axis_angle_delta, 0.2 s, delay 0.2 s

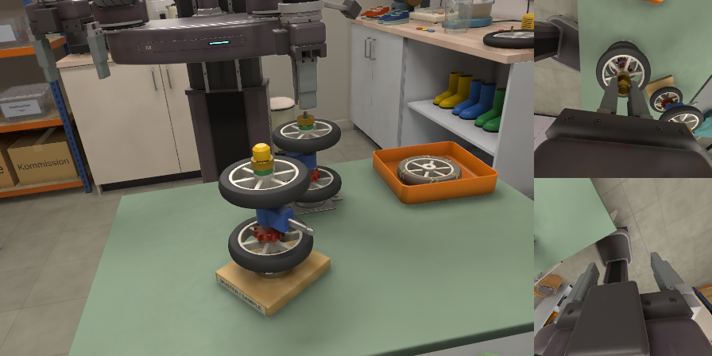R 349 -156 261, 0 0 -100, 0 -100 0, 94. L 389 268 201, 0 0 -100, 95 31 0, 21. Camera 1057 308 394, -88 -16 -45, -13 99 -9

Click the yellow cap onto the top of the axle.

right position: 0.0 0.0 0.0; rotation: 0.26 -0.96 -0.07 0.1
left position: 0.1 0.0 -0.3; rotation: -0.17 -0.98 0.05 0.1; gripper: 1.0
